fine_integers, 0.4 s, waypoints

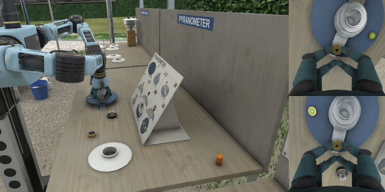R 394 -34 50, -2 14 -99, 98 20 1, 19, tips 18 -17 130, 19 18 131, -19 5 126, -19 -6 126. L 384 129 49, 5 -14 -99, -93 -38 1, 18, tips 18 17 130, 19 -17 131, -19 -6 126, -19 6 126. Base. Camera 436 -1040 498, 16 90 -41, 98 -19 -3
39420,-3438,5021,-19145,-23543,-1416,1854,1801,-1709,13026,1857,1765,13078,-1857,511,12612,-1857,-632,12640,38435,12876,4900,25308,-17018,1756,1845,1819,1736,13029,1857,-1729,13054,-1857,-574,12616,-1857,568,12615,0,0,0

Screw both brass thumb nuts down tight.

37708,-2896,5162,-28736,-11757,-1005,386,1814,-203,12466,1857,-651,11997,-1857,-566,12109,-1857,455,12110,40301,12543,5067,12704,-27918,633,356,1818,72,12451,1857,669,12054,-1857,440,12126,-1857,-445,12124,3,-9,2
